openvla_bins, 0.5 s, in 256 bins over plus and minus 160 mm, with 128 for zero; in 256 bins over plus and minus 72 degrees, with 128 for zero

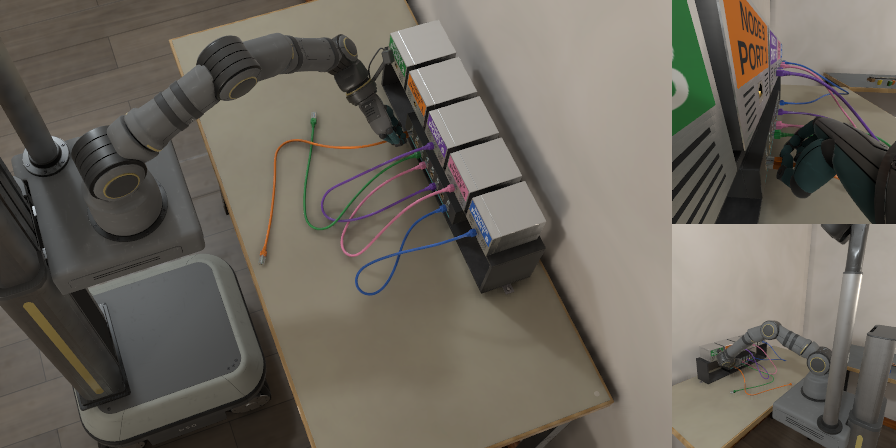R 141 -181 1762, 67 33 67, 3 88 -47, 0, tips 11 40 86, 16 46 90, 6 37 54. Base. Camera 2351, 2 -45 -89

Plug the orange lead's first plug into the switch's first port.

128 128 128 128 128 128 0 128 129 128 128 127 129 128 129 127 128 128 128
